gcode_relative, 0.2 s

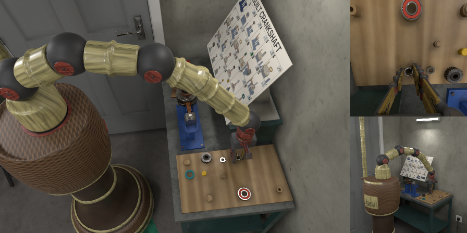R 688 -316 30, -1 0 -100, -96 28 1, 27. Base. Camera 302 -709 1096, 17 55 -82, 92 -39 -7

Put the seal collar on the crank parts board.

G91 G1 X0.7 Y-0.3 Z0.0 A0.0 B0.0 C0.0 S51.4
